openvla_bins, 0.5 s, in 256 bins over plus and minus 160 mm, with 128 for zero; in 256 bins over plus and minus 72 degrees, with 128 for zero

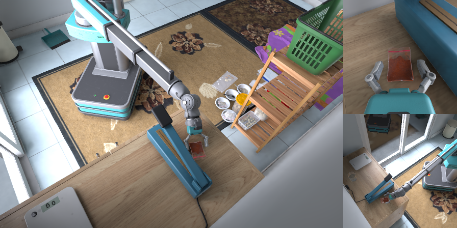R 108 144 897, 14 99 -1, -98 14 -15, 70. Camera 834, 5 -56 -83

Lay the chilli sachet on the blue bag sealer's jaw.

128 132 130 131 128 128 254
